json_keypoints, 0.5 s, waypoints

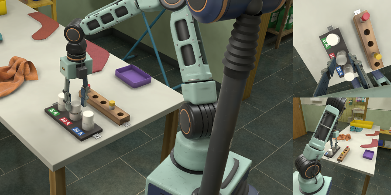R 513 -6 76, 2 0 -100, -36 -93 -1, 48. Base. Camera -319 921 897, 43 -73 -53, -83 -55 8
{"arm": {"points": [510.6, -6.2, 196.3, 525.1, 25.8, 76.6, 500.7, -37.8, 76.1]}, "base": [0.0, 0.0, 0.000]}

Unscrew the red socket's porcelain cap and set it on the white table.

{"arm": {"points": [511.1, -3.4, 196.3, 546.8, 0.9, 76.8, 479.6, -10.4, 75.8]}, "base": [-0.2, 0.3, 0.000]}
